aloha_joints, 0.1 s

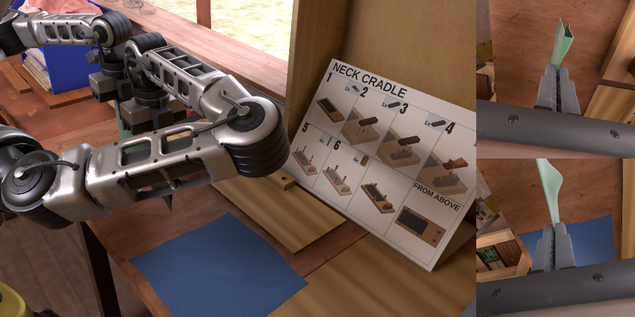R joints 121 59 -98 130 -66 94 5, 307 -202 1052, 0 0 -100, 92 -40 0, 2. L joints 103 5 -83 90 -77 98 154, 372 -57 1052, 0 0 -100, 92 -40 0, 2. Torso joints 392. Base. Camera -228 -685 1517, 72 41 -56, 50 -87 1
[1.798, 0.079, -1.442, 1.573, -1.339, 1.714, 2.684, 0.02, 2.120, 1.029, -1.712, 2.273, -1.143, 1.644, 0.083, 0.02, 0.392, 0.000, 0.000, 0.000]

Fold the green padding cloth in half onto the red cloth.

[1.808, 0.076, -1.435, 1.563, -1.330, 1.725, 2.680, 0.04, 2.128, 1.026, -1.703, 2.265, -1.131, 1.655, 0.082, 0.05, 0.392, 0.000, 0.000, 0.000]
